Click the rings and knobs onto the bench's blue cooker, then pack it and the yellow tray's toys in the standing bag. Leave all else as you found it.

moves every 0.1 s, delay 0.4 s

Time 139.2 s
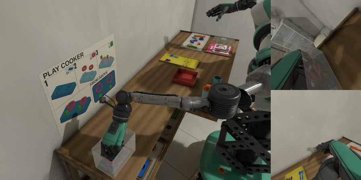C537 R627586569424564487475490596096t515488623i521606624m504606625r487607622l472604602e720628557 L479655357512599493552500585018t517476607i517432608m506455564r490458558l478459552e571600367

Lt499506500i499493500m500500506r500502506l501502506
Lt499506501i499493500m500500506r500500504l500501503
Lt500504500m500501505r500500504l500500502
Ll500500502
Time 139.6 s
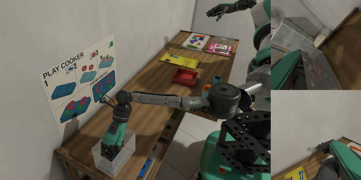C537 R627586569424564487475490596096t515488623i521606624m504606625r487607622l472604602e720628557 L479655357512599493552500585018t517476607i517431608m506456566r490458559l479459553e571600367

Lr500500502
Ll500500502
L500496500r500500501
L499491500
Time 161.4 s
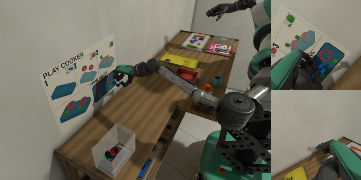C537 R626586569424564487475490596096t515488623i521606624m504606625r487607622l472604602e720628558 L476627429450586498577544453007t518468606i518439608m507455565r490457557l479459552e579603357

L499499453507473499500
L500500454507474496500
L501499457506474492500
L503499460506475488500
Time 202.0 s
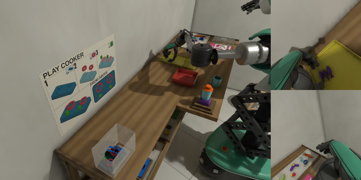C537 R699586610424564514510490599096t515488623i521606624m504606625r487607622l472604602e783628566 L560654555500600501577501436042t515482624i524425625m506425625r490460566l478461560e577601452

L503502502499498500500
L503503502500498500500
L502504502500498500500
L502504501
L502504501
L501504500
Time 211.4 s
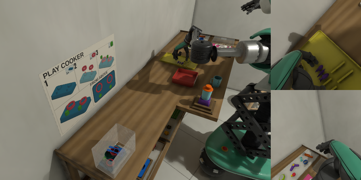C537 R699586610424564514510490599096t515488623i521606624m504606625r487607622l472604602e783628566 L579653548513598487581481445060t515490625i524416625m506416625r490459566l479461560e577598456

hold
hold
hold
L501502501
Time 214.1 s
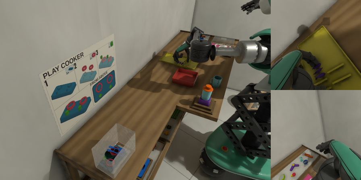C537 R699586610424564514510490599096t515488623i521606624m504606625r487607622l472604602e783628566 L582656548514598487588481456060t515490625i524416625m506416625r490459566l479461560e578598459

L500501496500512500500
L502501498501504499500
L502501498504500496500
L502500496508498492500
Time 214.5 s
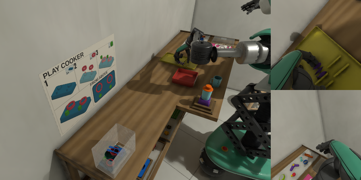C537 R699586610424564514510490599096t515488623i521606624m504606625r487607622l472604602e783628566 L581656546512598484576481438060t515490625i524415625m506416625r490459566l479461560e577599454

L501499495512496487500
L501499494514495484500
L501499494516495483500e505501467
L502500494518495482500
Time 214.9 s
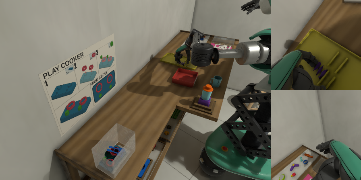C537 R699586610424564514510490599096t515488623i521606624m504606625r487607622l472604602e783628566 L582656545512598485568481429060t515490625i524415625m506416625r490459566l479461560e577599450

L503500494519492482500m500499501
L503500495519488482500i500501500
L506501498516480486500
L509501500512473490500
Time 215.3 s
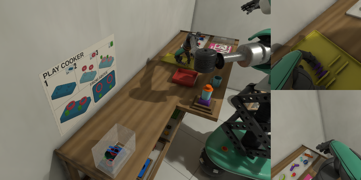C537 R699586609424564514510490599096t515488623i521606624m504606625r487607622l472604602e783628566 L583656543533594506569481430060t515490625i524415625m506416625r490459566l479461560e578600437

L510499502506475492500
L507497503500481494500
L504495503494493499500
L504494501488504503500
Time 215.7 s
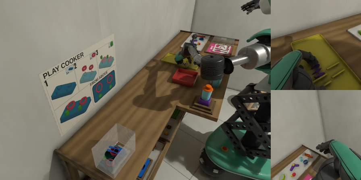C537 R699586609424564514510490599096t515488623i521606624m504606625r487607622l472604602e783628566 L585655543549578538577481438060t515491624i524416625m507415626r490459566l479461560e582602424

L503492500483512505500m500501499
L504491500479517506500
L505491501476518507500e490490536
L505491501475516507500
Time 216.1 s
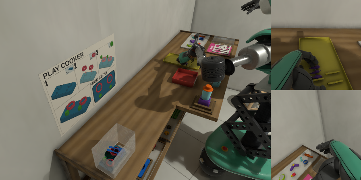C537 R699586610424564514510490599096t515488623i521606624m504606625r487607622l472604602e783628567 L588654544543576549588476460060t515491624i524416625m506415626r490459566l479461560e581603426

L506492502476512507500
L507492502477508506500
L507492501482503504500
L506494500488500502500
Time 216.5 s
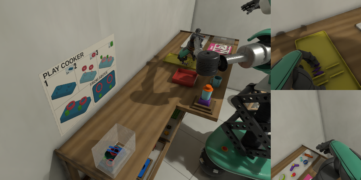C537 R699586610424564514510490599096t515488623i521606624m504606625r487607622l472604602e783628566 L590651543542590513580469449060t515491624i524416625m506416625r490459566l479461560e578599441

L505497499494500501500
L503500499
L503503499501500502500
L502505500502500503500
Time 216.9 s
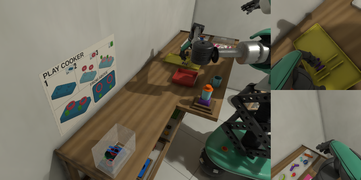C537 R699586610424564514510490599096t515488623i521606624m504606625r487607622l472604602e783628566 L592648542536592484578461451060t515491624i524416625m506416625r490459566l479461560e577597453

L500506502
L499506502
hold
hold
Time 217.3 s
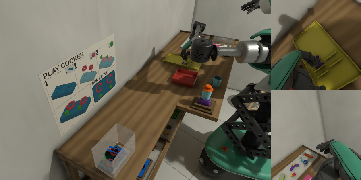C537 R699586610424564514510490599096t515488623i521606624m504606625r487607622l472604602e783628566 L594648542533592480579461453060t515491624i524416625m506416625r490459566l479461560e577596456

hold
L500500501501500501500
L499501502502499501500
L497501502502499501500
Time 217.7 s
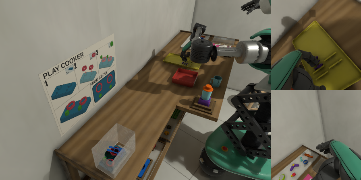C537 R699586610424564514510490599096t515488623i521606624m504606625r487607622l472604602e783628566 L594650542533592480579462453060t515491624i524416625m506416625r490459566l479461560e577597456

L496501502503499502500
L496501502503499502500
L496502502503499501500
L496502502503498502500
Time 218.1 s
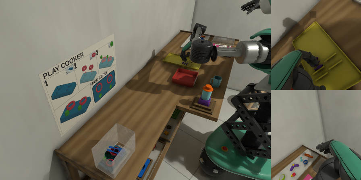C537 R699586610424564514510490599096t515488623i521606624m504606625r487607622l472604602e783628566 L593651543532593482580463452060t515491624i524416625m506416625r490459566l479461560e577597456

L496502502503498502500
L496502502504499502500
L496501502504499502500
L496501502503499502500
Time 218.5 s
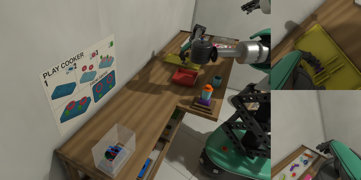C537 R699586610424564514510490599096t515488623i521606624m504606625r487607622l472604602e783628566 L591651544530595487582467452060t515491624i524416625m506416625r490459566l479461560e577598455

L496502502503499502500
L497503502504499502500
L497503502504498502500
L497504501503499501500e500498497
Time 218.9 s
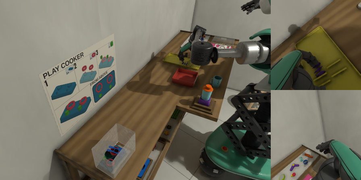C537 R699586610424564514510490599096t515488623i521606624m504606625r487607622l472604602e783628566 L589652545527596493584473452060t515491624i524416625m506416625r490459566l479461560e577598453

L498505501
L499505501
L499505501
L499505500
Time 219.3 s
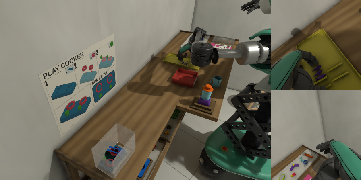C537 R699586610424564514510490599096t515488623i521606624m504606625r487607622l472604602e783628566 L588654546525597498585477453060t515491624i524416625m506416625r490459566l479461560e577599452

L500505499
L500504499
L500499500m500499501
hold
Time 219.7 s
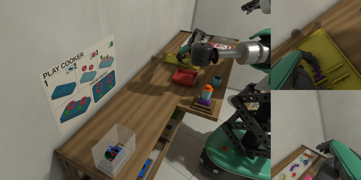C537 R699586610424564514510490599096t515488623i521606624m504606625r487607622l472604602e783628566 L587656547525597498585478452060t515491624i524416625m506416625r490459566l479461560e577599452

hold
hold
hold
hold
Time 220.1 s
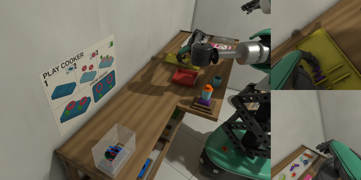C537 R699586610424564514510490599096t515488623i521606624m504606625r487607622l472604602e783628566 L587656547524597498585478452060t515491624i524416625m507416625r490459566l479461560e577599452

L501501499
hold
L501502499m499500501
L501502499
L502502498
hold
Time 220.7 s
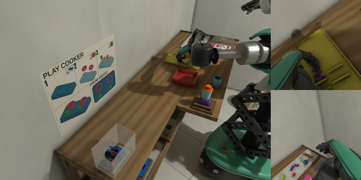C537 R699586610424564514510490599096t515488623i521606624m504606625r487607622l472604602e783628566 L587656547524597499585478452060t515491624i524416625m507415625r490459566l479461560e577599452

L502503498
hold
hold
L502502499
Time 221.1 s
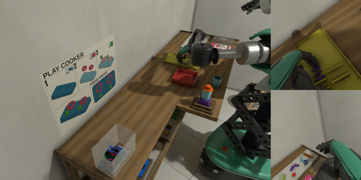C537 R699586610424564514510490599096t515488623i521606624m504606625r487607622l472604602e783628566 L588656547524597499585478452060t515491624i524416625m506415625r490459566l479461560e577599451

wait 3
L501501500499497499500m501500500
L501499501499494499500
L502499504499489499500
L501499506499484499500
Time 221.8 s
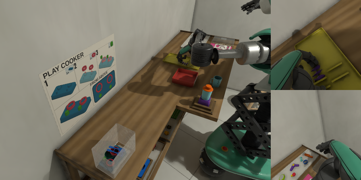C537 R699586610424564514510490599096t515488623i521606624m504606625r487607622l472604602e783628566 L588656546524597499585479452060t515491624i524416625m506416625r490459566l479461560e577599451

L501499506499481500500
L501499506499481500500
L501499505499482500500
L501500505500482500500e502499516
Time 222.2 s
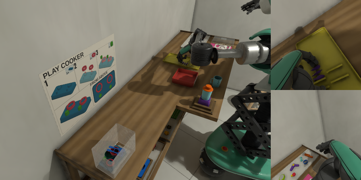C537 R699586610424564514510490599096t515488623i521606624m504606625r487607622l472604602e783628566 L588656547525597500589477460060t515491624i524416625m507416625r490459566l479461560e577600454

L500501505500483501500e502498515
L500501504499485501500
L501501502497489500500
L503501501496493500500m499500500
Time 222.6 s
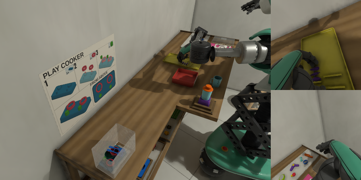C537 R699586610424564514510490599096t515488623i521606624m504606625r487607622l472604602e783628566 L589656550524597506596477487060t515491624i524416625m507416625r490459566l479461560e578600461

L503502500496496501500
L503502499496498501500
L501500499499499496500
L499499499503499492500
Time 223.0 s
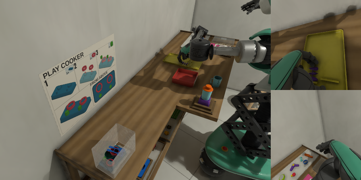C537 R699586610424564514510490599096t515488623i521606624m504606625r487607622l472604602e783628566 L589656552522597509597477510060t515491624i524416625m507416625r490459566l479461560e580600468

L497498499505498490500
L498498499504499489500
L498498500501501489500
L498498501497504490500
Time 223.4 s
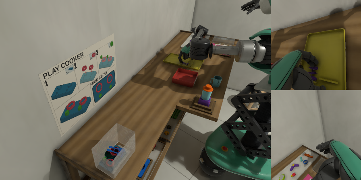C537 R699586610424564514510490599096t515488623i521606624m504606625r487607622l472604602e783628566 L590656552524597507596475514060t515491624i524416625m506416625r490459566l479461560e580601468

L498496502494507489500
L499495503493509487500i500499500
L499495503493510487500
L499496502492511488500
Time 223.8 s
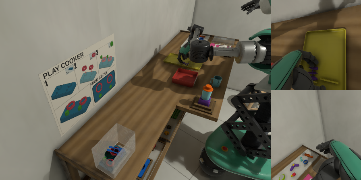C537 R699586609424564514510490599096t515488623i521606624m504606625r487607622l472604602e783628566 L589655551537592510592462514060t515491624i524416625m506416625r490459566l479461560e579601466

L499497502490511490500
L500497503488511492500
L501497503487508494500e511493528
L501497503487505495500
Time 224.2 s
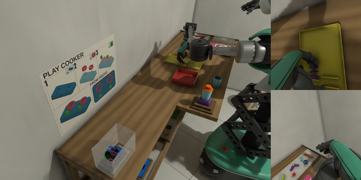C537 R699586610424564514510490599096t515488623i521606624m504606625r487607622l472604602e783628566 L589653552555583494584446506060t515491624i524416625m506415625r490459566l479461560e581602472

L501497502488503495500e512489526
L501498500488502496500e512488524
L501496500488502496500e514489523
L502497500489504496500e516492522
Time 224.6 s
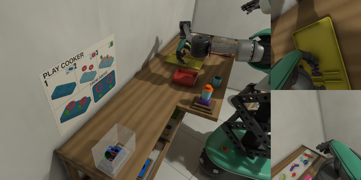C537 R699586610424564514510490599096t515488623i521606624m504606625r487607622l472604602e783628566 L589651552562573471578437506060t515491624i524415625m506416625r490459566l479461560e585600483

L503497498492508498500e512491517
L504497496494512500500
L504498495498515500500e502488503
L505498494501517500500e498483497
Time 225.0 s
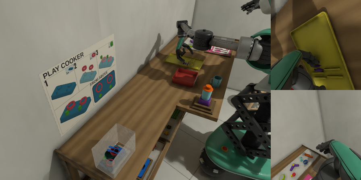C537 R699586610424564514510490599096t515488623i521606624m504606625r487607622l472604602e783628566 L590649552565562457573434515060t515491624i524415625m506416625r490459566l479461560e591595494

L504498493503517501500e495483492
L505498494504517501500e494487489
L505499494504517502500e494489489
L506500494505518504500
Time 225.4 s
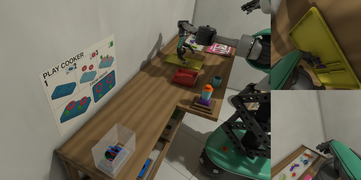C537 R699586610424564514510490599096t515488623i521606624m504606625r487607622l472604602e783628566 L591648550556559441575434505060t515491624i524415625m506416625r490459566l479461560e593590495

L506499494505517504500
L505499494505516503500
L502500496503510501500
L501500499
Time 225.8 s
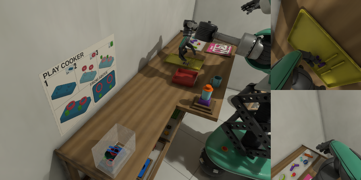C537 R699586610424564514510490599096t515488623i521606624m504606625r487607622l472604602e783628566 L593648547537563432575437482060t515491624i524415625m506416625r490459566l479461560e590585491

L500500500500500500500
hold
hold
Lt516494501i501490499m501496501r500501501
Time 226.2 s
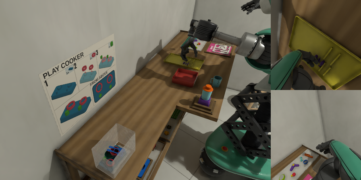C537 R699586609424564514510490599096t515488623i521606624m504606625r487607622l472604602e783628566 L593648544522568430572441465060t515491624i524415625m506416625r490459566l479461560e588583487

Lt543470494i502472494m500484501r500501517l500501506
Lt553446477i502458485m500460496r497474548l496493529
Lt535430460i502456475m498446484r493421546l487458543
Lt501434455i502468478m498456481r493403514l479425522
Lt484457470i503481484m499477485r496426482l485427495
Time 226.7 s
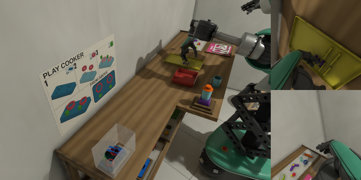C537 R699586610424564514510490599096t515488623i521606624m504606625r487607622l472604602e783628566 L593648545522568430572441465062t525487625i524409625m506413626r490460567l479461560e588583487

Lt489483488i502498498r500477488l495467489
Lt495499501i499509509m500502501r500497497l500492493
Lt497514510i494536524m499536516r501520512l501507504
Lt488528513i493567527m500583503r504569509l506535512
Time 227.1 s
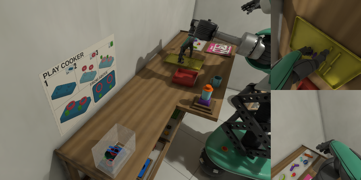C537 R700586609424564514510490599096t515488623i521606624m504606625r487607622l472604602e783628566 L594648545522569431573441465040t573417587i524363604m504360614r484389619l463421605e588583487

Lt476540507i497579515m503591468r507591475l515569494
Lt468541496i499552502m503559453r506568450l516566466
Lt477529493r503526456l505537461
Lt488514496i500507498r501503481l504508476
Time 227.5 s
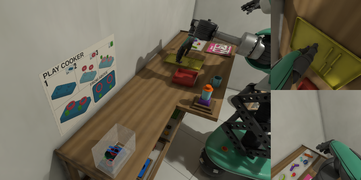C537 R699586610424564514510490599096t515488623i521606624m504606625r487607622l472604602e783628566 L593648545521569431573442464020t558403580i521370611m503365617r483368608l459386593e588583487

Lt494505496i501504499m500501494r500500494l504500493
L500500500501500500500t497502498i500504499l502500495
L498500500504500502500m500500497
L496500499508500504500t499501499
